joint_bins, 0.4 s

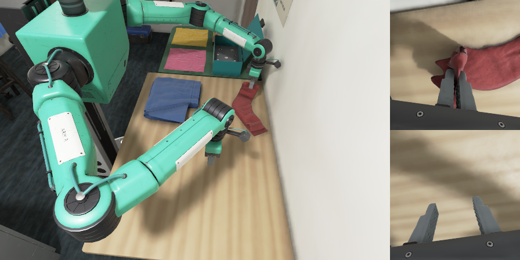R joints 89 57 -91 112 -91 88 -126, 539 -288 170, 0 1 -100, 0 -100 -1, 52. L joints 81 29 -88 66 84 -83 19, 736 219 89, 0 -1 -100, -30 -95 1, 5. Torso joints 638. Base. Camera 504 -701 804, -4 63 -77, 100 9 3

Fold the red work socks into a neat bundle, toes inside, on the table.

128 128 128 128 128 128 128 120 132 122 131 133 127 120 160 0 128 128 128 128
